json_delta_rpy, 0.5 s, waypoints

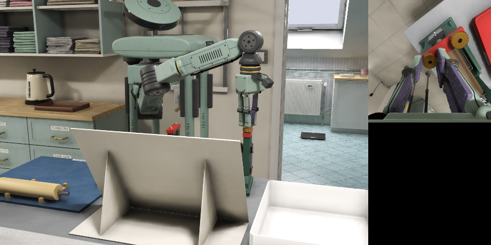R 547 492 1076, 0 0 -100, 85 -53 0, 25. Base. Camera 1814 731 1358, -92 -33 -22, -34 94 -1

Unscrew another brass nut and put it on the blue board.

{"arm": {"position": {"x": 0.6, "y": 0.2, "z": 0.1}, "rotation": {"roll": 0.0, "pitch": -0.2, "yaw": 65.8}, "grip": 0.18}, "base": {"forward": 0.0, "left": -0.1, "turn_left": 0.0}}
